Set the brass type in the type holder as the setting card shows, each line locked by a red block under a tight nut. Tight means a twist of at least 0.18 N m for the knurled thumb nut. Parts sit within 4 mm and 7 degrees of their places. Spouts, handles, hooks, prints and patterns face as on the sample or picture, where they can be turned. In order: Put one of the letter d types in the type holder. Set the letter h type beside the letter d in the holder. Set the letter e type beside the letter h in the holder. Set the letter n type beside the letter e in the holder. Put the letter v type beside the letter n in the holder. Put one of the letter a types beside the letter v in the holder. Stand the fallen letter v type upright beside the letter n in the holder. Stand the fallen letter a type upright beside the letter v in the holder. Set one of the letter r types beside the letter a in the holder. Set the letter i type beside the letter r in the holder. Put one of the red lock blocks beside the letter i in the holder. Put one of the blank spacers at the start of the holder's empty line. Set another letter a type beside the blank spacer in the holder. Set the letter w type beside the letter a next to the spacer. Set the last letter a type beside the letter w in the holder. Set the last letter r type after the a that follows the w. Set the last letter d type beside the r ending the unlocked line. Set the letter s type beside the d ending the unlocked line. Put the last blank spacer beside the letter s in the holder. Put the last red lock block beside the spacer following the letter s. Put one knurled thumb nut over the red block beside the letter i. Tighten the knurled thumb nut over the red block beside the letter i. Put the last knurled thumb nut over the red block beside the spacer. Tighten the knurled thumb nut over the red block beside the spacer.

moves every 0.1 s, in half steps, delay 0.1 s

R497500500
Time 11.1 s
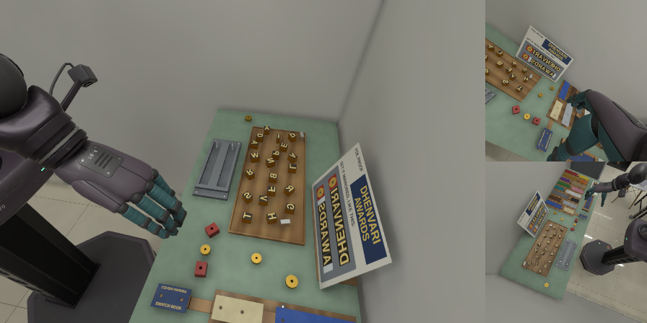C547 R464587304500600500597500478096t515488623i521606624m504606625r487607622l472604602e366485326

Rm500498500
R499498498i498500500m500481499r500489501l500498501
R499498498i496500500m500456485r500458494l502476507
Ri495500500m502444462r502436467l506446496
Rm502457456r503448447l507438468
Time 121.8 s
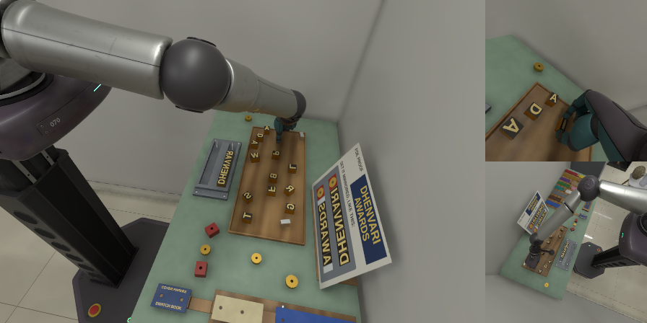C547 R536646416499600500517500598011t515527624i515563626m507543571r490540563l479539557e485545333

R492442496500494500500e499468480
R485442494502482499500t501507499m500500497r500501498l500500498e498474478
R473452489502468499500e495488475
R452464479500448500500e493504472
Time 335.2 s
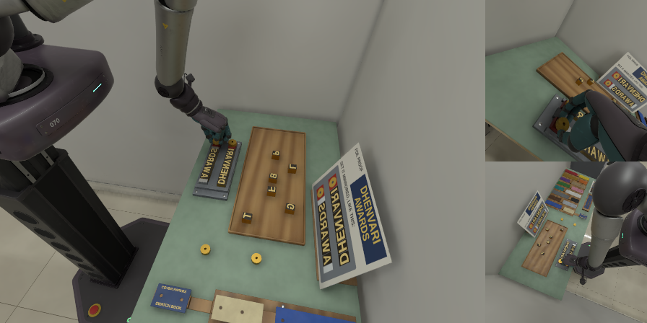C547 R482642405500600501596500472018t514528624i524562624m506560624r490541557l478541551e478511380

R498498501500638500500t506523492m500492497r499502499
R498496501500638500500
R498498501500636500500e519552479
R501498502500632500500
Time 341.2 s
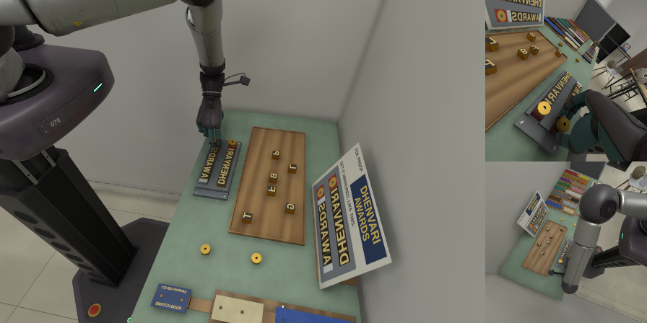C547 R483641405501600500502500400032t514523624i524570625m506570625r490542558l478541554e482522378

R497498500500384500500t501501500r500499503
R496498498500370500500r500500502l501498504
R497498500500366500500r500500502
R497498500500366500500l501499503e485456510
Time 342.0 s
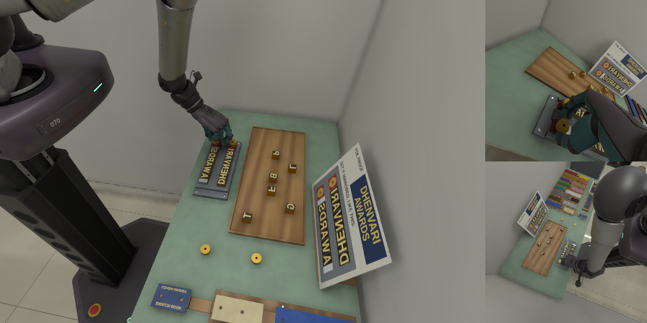C547 R483641405500600500600500490031t515524624i523570625m506570625r490540565l478539559e477509381

R496498498500364500500
R494498499500366500500e521486408
R496498498500366500500
R496498498503370500500e524500362
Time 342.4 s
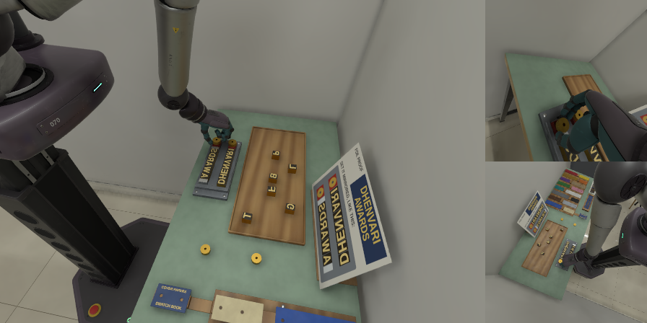C547 R482641406500600499579501562031t515524624i523570625m506570625r490540566l479539560e480506368

R499498496503376500500t500504500i500495500m500495500e524520329
R501498494502390499500
R505498493502408499500i500495500m500495500
R508498494500438497500t500503500i500495500m500495500
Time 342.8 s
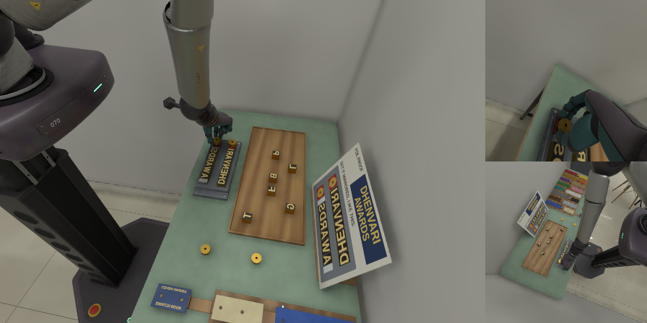C547 R481641406499600499524501597023t515527624i523565625m506566625r490540566l479539560e483509343

Rt500503500i500495500m500495500
R509498498t500498501i500495500m500500499
Rt500503499i500497499m500497498
Rt500513496i499494497m500493497r500500498l500501498
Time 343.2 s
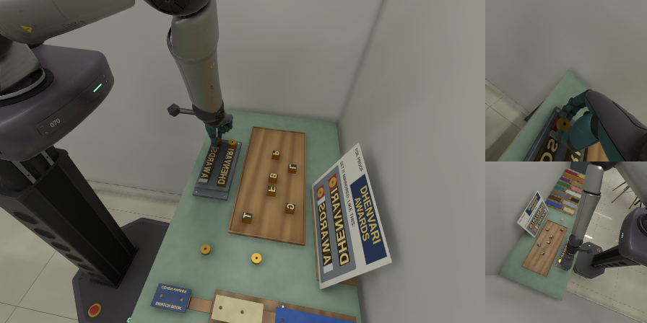C547 R482641405500600499510501600022t515527625i524563626m506564625r490540566l479539560e483514332

Rt502522493i498490496m500490497r500500497l501500497
R500498500503516500500t502522493i498488496m500490496e502484534
R498498501503540500500m499490496r500500497l501501497e502458591
R500498503500570500500r500500497l501500497
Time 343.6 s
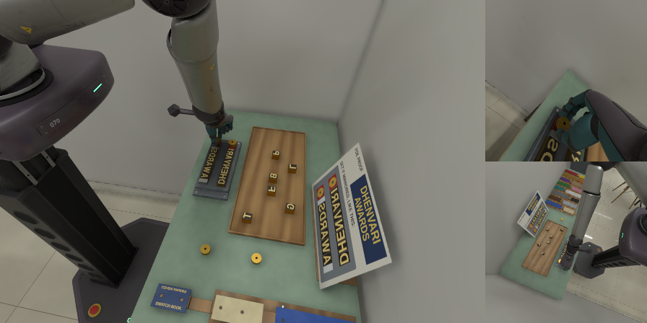C547 R482642405500600500517500599018t515529624i524562625m507563625r490540563l479539557e483512336

R501496502500596500500e492452661
R504496499499614498500t502521493i498491497m500490496r500500497l500500498
R506496498499626496500
R505496496497632497500t503522492r500501497l500500498
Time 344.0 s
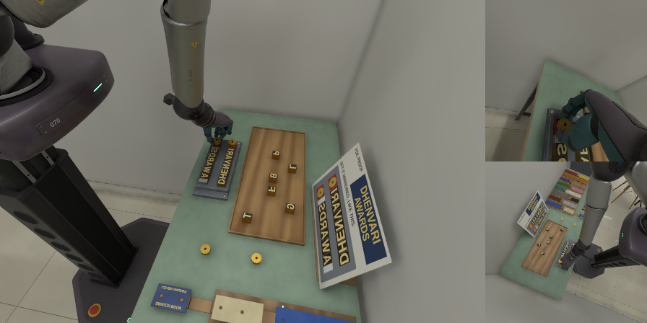C547 R482642406499600501568500573017t515529624i524559625m506562625r490540559l479540554e482506361

R503496495497636497500e479512610
R503496495497638497500i498492497l500501498
R501498494499638498500
R501496494499638498500m499491497r499501499e492528548
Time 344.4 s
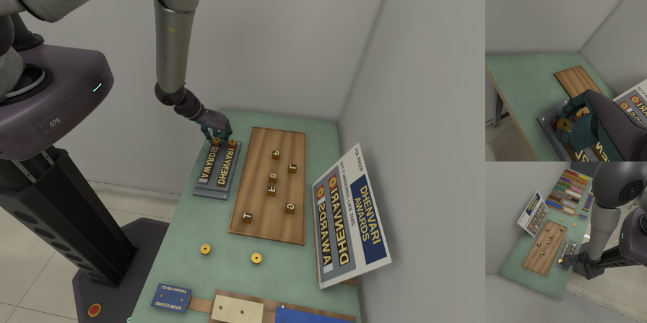C547 R482642406500600501600500507017t516529624i524560625m506562625r490541557l479541552e479509377

R499496496499638498500
R499496496500638500500
R496498495500638500500r500502499l500501499
R496498495500638500500
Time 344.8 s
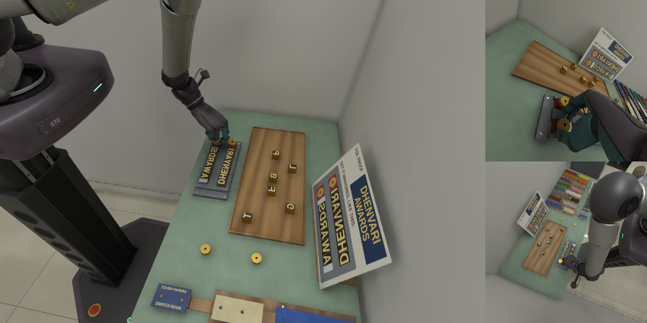C547 R483642406501600500576499436017t516529624i523560625m506562625r490542556l478541551e479515381

R495496497501638502500
R496496498501632502500
R496496498501616502500
R494496499501592502500t501514496i499495498m500495498
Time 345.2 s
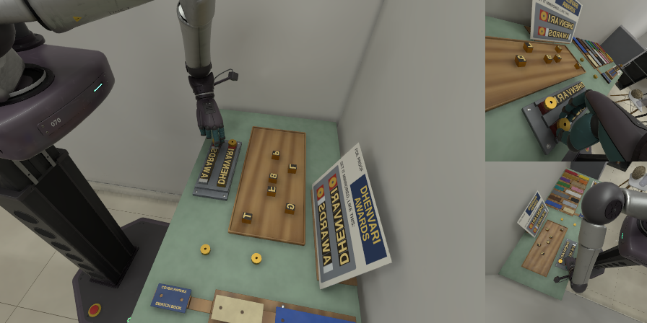C547 R483642405501600500513500401017t516529624i523560625m506562625r490543556l478542551e482522377

R494496499501560502500t500502500i500499500m500499500
R496498501500532500500t500498500i500501500m500501500
R496498501500510500500t500496500i500503500m500503500
R497498500500490500500t500495500i500507500m500506500r500499501l500499501
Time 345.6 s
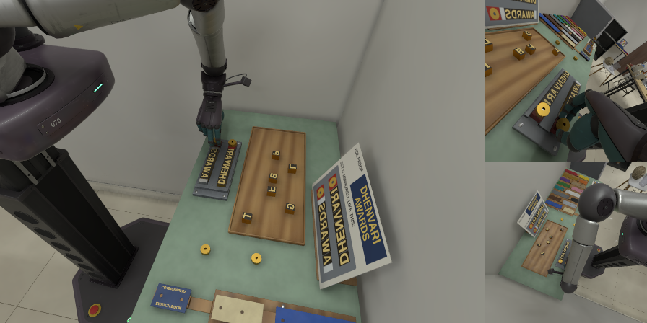C547 R482641405501600499487500401022t516527624i524562625m506564626r490543556l478542551e483525375

R497498500500462500500t499495500i500508500m500507499r500499502
R499498498500432500500t499498500i500507500m500504500r500498506l500499504
R499498498500402500500i500503500r500499504l501497505
R499498498500382500500t500501500r500497504l501499506
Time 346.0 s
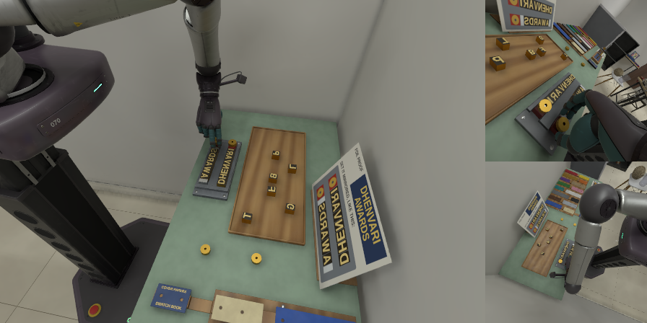C547 R482641405501600500517500401033t515523624i524571625m506570625r490541560l478540554e482522378

R499498498500372500500i500499500r500499505
R497498500500368500500l500501503
R497498500500366500500l500500502
R497498500499366498500r500500502e492460496
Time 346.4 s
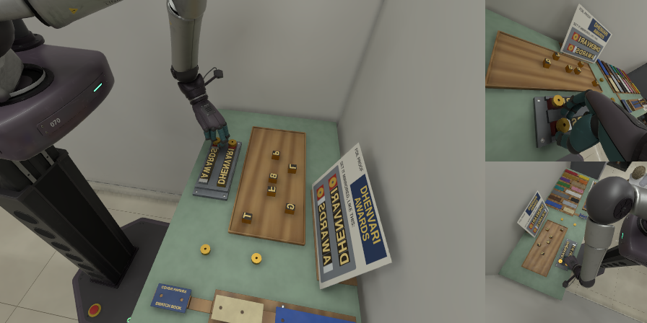C547 R483641405500600500579500439031t515524624i524570625m506570626r490540565l478540559e479514381

R496498498499366498500r500500501
R496498498500366500500
R496498498500366500500
R496498498500366500500m501500500
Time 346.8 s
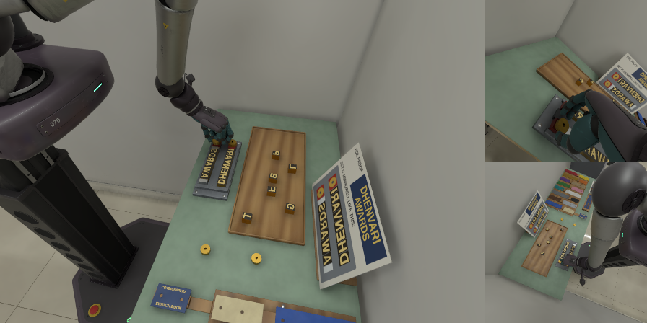C547 R483641405500600500599500510031t515523624i524570625m506570625r490540566l478539559e478508377

R496498501500366500500e519484410
R496498498500372500500t500504500i500496500m500495500
R497498497500388500500
R501498494500414500500i500495500m500494500
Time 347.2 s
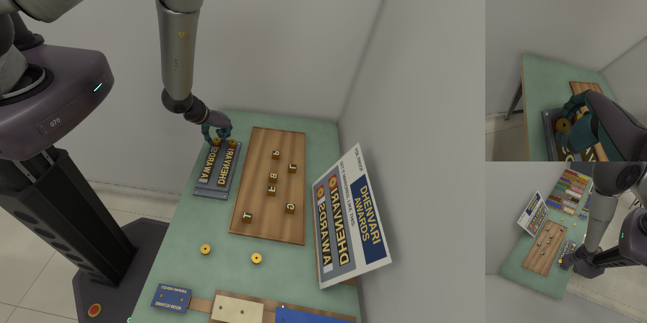C547 R482641406500600499568501574026t515526624i524567625m506566626r490540566l478539559e481506363

R502498496502448499500t500498500i500495500m500494500
Ri500495500m500494500
R500500500503492500500t500501500i500499500m500498499
R499500498t500511498i499496498m500496497r500500498l501500499
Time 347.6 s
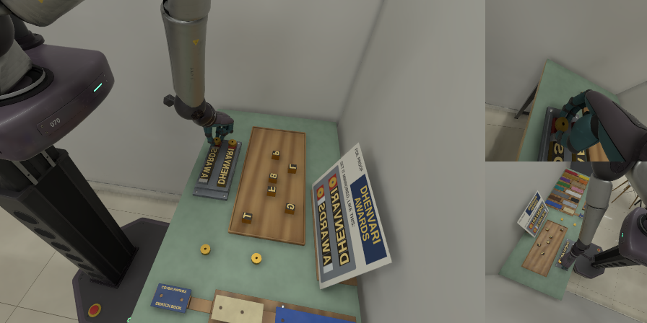C547 R482641405501600500549500587023t515525624i524563626m506562626r490540566l478539559e482506355

Rt501520495i498492497m500492496r500500497l501500497
Rt502520494i498491497m500491496
R499498498500502500500t502516495r500500497
R498498501500522500500t502517495i499490497m499490496r500500497l501500498
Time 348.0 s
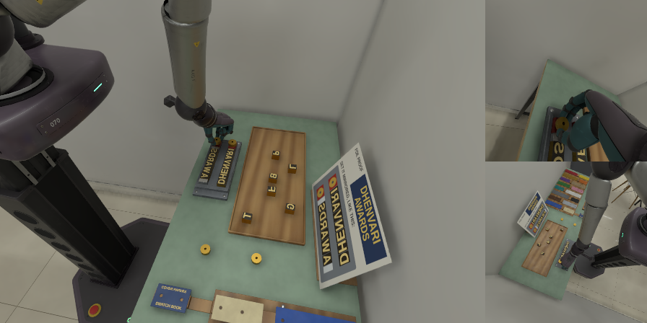C547 R482642405500600500549500587018t515529624i523563625m507562625r490540563l479539557e483506355

R498498501500548500500l501501498
R498498501500584500500t502518494r500500497l500501498
R500498500502612499500t502521493i498490497m500490496l500500498
R499498498500630497500m500491496r500501497l500500498
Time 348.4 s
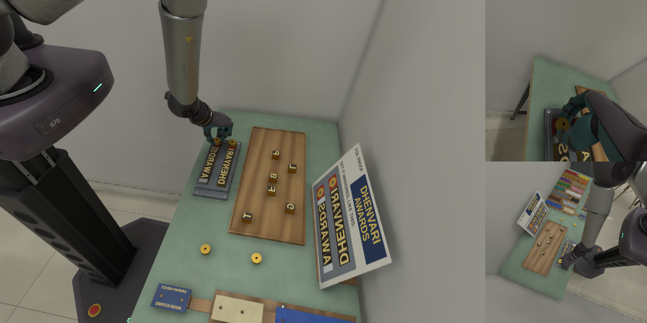C547 R482642406499600501578500563018t514528624i524562625m506560625r490540560l479540554e481506366

R499498498499638498500t504522493l500501498
R499498498499642498500l500501498e482522579
R499498498499642498500
R497498500499642498500r499501499l500501499
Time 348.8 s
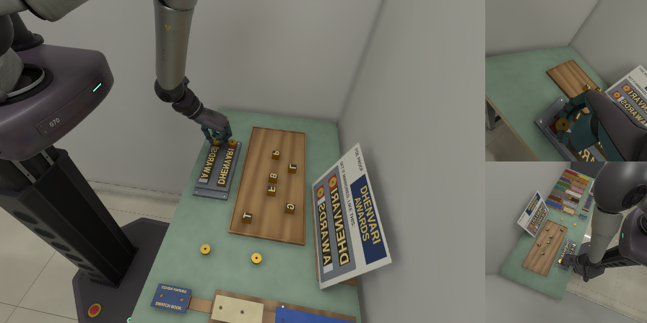C547 R483642405500600501600500490018t513528624i523561625m506560625r490541558l479541552e478509379

R497496500500642500500
R497498500500644500500
R497498500500642500500t506523493r500501499
R497498500500628500500
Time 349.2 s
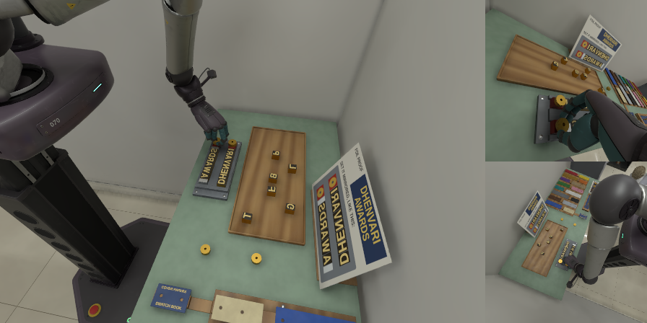C547 R482642405501600500563500422018t513528624i523561625m506561625r490542557l478542551e479516382

R498496501500610500500t505519494i499493498m500492497
R498498501500578500500t502508498i500497499m500496499
R498498501500548500500t499499500i500500499m500501500r500499500
Rt500497500i500502500m500502500
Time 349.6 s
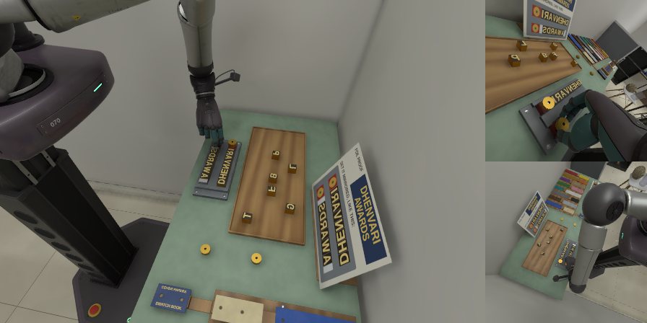C547 R482641405501600499517499401020t513528624i524563625m506562626r490542556l478542551e481521379

R500498500500504500500t500495500i499504500m500504499
R500498500501476502500t502495500i500506500m500507499r500499502l501498502
R499498498500446500500t502497500m500507499r500499506l500499503
R499498498500412500500t502500500m500505500l501498506
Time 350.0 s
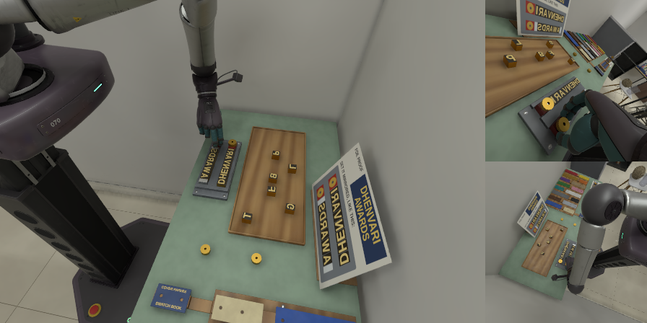C547 R483641405500600500525500403031t514523624i523568625m506569624r490540559l479540553e481520379

R497498500500386500500i500501501m500501501l500499505
R497498500500370500500r500500502l500500503e486458511
R497498500500362500500r500500502l500500502
R496498498500360500500r500500502
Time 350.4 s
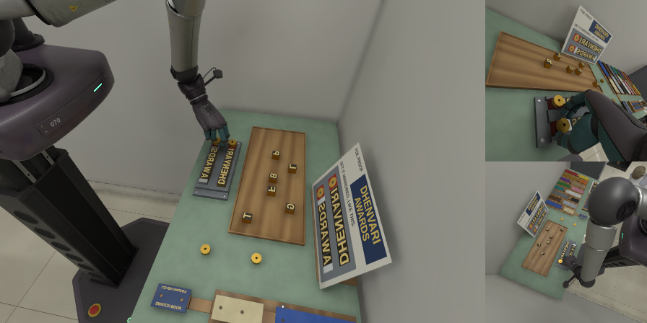C547 R483641405500600500580500440031t515524624i524569626m506570625r490540563l478540558e478513382

R494498499500360500500r500500502
R494498499500360500500r500500502l500500501
R494498499500360500500e513476440
R496498498500360500500
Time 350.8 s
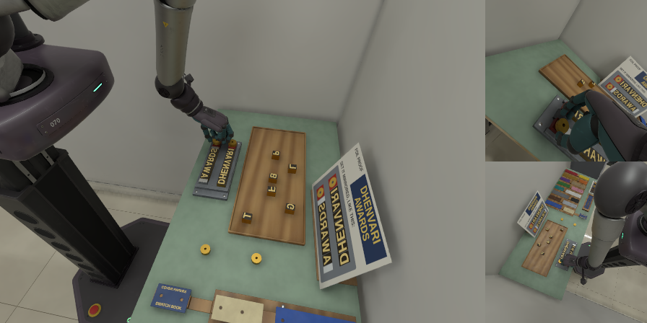C547 R483641406500600500599500516031t515524624i524569626m506570625r490540566l478540559e478507378

R496498498500360500500
R496498498501362502500e525492372
R496500498501366502500i500498500m500498500e527514326
R498500494500378500500t500504501i500494500m500495500
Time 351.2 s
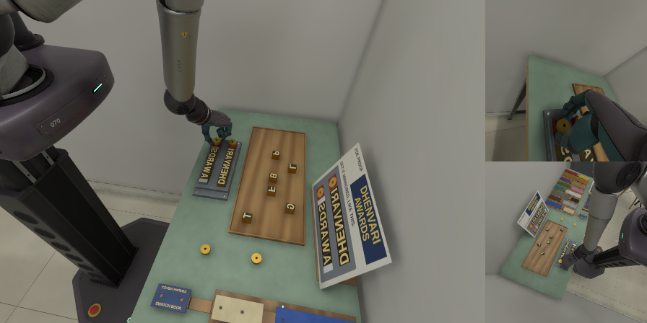C547 R481641406499600499559501581031t515524624i523569626m506569625r490540566l478540559e482506360

R502498493502392499500i500494500m500495500
R507496492502422496500i500493500m500495500
R509496492t500506500i500493500m500495500
R509496495502484499500t500506500i500493500m500499500
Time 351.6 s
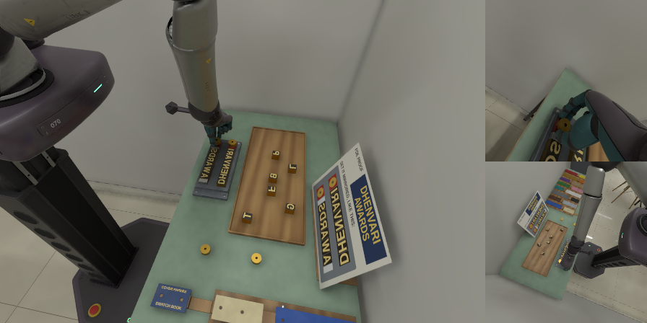C547 R482641405500600499513501599021t515528625i524562626m506565626r490540566l478540559e483513334

R504498499t500502499i500497499m500498499
Rt500509497i499493497m500494497r500500499l501500499
Rt501518494i498489496m499490496r500500497l501500498
R502498499502506499500t501524492i497486495m499488495
